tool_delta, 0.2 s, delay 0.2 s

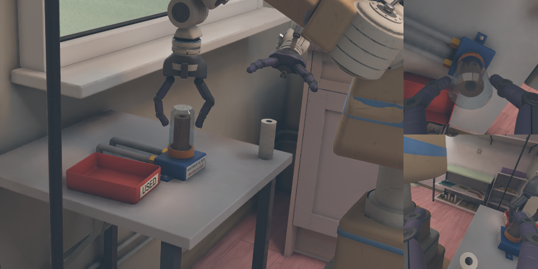R 204 389 1438, -21 11 -97, -96 -18 19, 126, tips 0 -74 146, 0 74 147. L -14 467 1336, 0 100 0, 100 0 -4, 56, tips 0 36 146, 0 -36 147. Base. Camera 585, 2 35 94, 100 -6 0

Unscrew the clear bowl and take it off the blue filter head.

L501499498500501493479t500489499i500515498 B500500500
